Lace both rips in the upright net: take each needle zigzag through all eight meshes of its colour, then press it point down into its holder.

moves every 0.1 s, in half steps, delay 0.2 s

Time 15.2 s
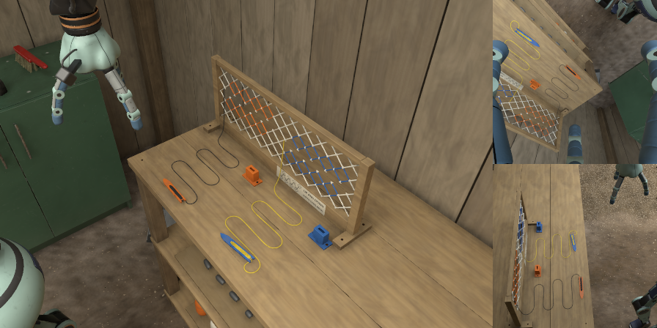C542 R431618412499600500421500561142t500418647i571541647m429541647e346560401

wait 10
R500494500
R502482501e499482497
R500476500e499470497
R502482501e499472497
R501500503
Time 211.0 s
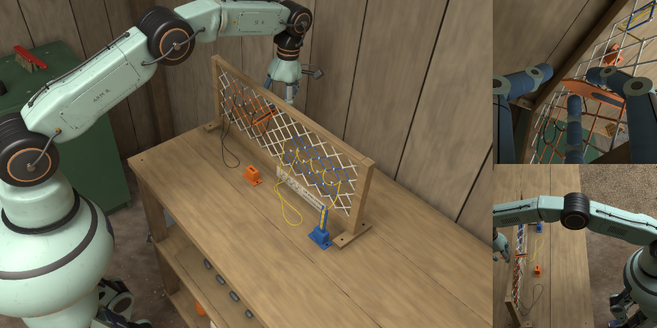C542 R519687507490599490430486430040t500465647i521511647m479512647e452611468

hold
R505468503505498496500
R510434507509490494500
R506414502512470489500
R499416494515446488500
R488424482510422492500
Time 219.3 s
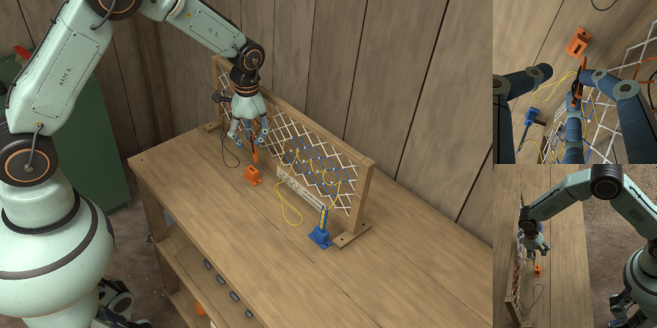C542 R497695481504600496578499562029t500465647i514506648m484507649e435580452

hold
hold
hold
R497510498498506499500
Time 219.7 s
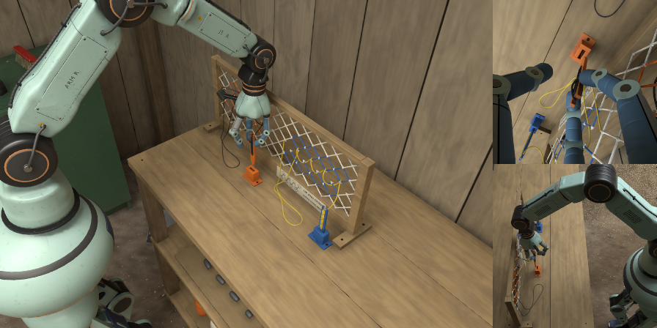C542 R497696481494600493580509559029t500465647i514506648m484507649e438583453

R495520497495512497500
R497524498
R498522499
R500526500
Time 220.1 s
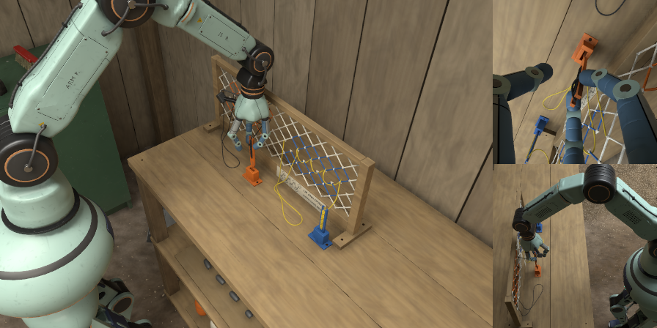C542 R497698481494599491583510555029t500465647i514506648m484507649e438583454

R500532500
R500528500
R500518500
R500510500
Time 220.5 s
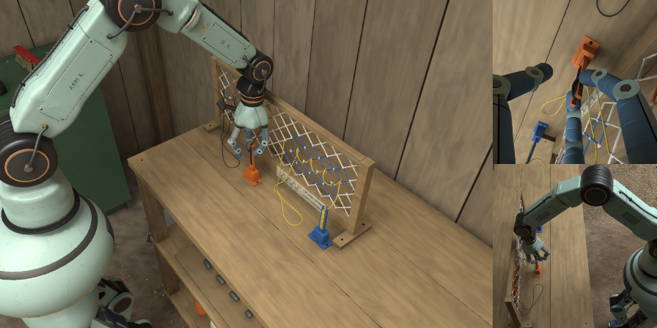C542 R496705481495599490583510555029t500465647i514506648m484507649e440586455

hold
hold
hold
R498502499506498499500t500504495i512509485m489508484
R499504497511494495500t500497493i523516485m484512484
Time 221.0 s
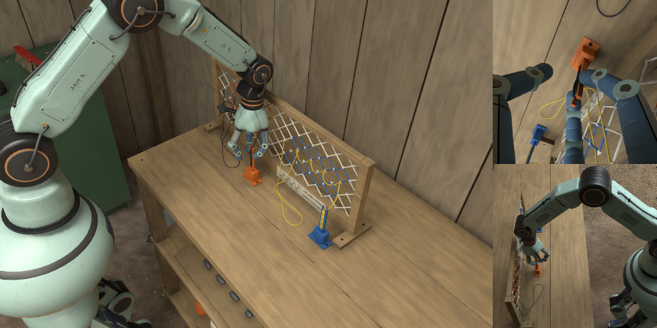C542 R497706481495599491583509555029t500465647i514506648m484507649e441587456

R502508497513492492500i526518485m478515484
R501514498512494493500i517510498m484510499
R500526500t500498499i504502504m494503505
R500538500503498499500i497498506m500499507
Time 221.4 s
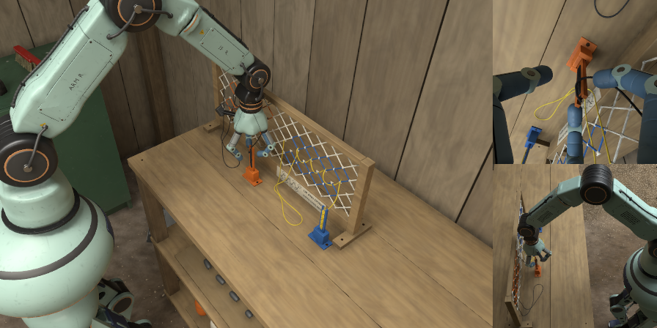C542 R497708481498600497581503558053t500464641i530518635m472516634e441585454

R500542500i496497504m503498504
R500540500501500498500i497498502
R500538500
R500538500
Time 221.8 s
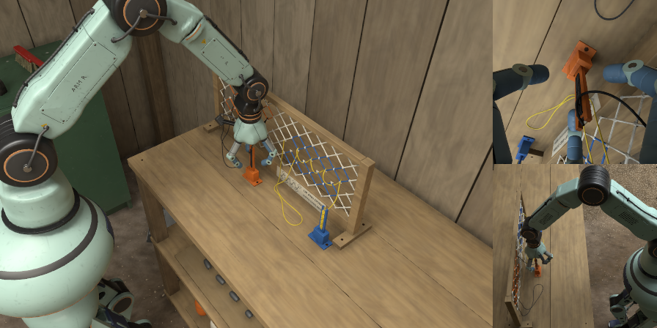C542 R497715481499600500580500560063t500462640i535520639m466520639e443588454

R500534500
R500530500
R500524500
R500520500
